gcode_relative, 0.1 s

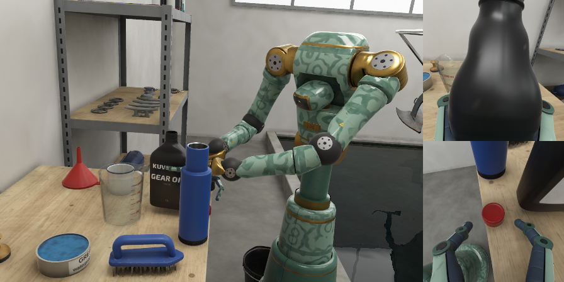R 364 -150 41, 63 44 -64, 58 -82 1, 52, tips 0 -32 97, 0 31 97. L 460 -203 150, 57 -82 -5, -82 -57 0, 50, tips 0 30 97, 0 -30 98. Camera 1040 547 520, -67 -68 -30, -73 68 6

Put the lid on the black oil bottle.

T1 G91 G1 X5.0 Y3.7 Z-6.5 A0.0 B0.0 C0.0 S52.8
T2 G91 G1 X0.0 Y0.0 Z0.0 A0.0 B0.0 C0.0 S34.6
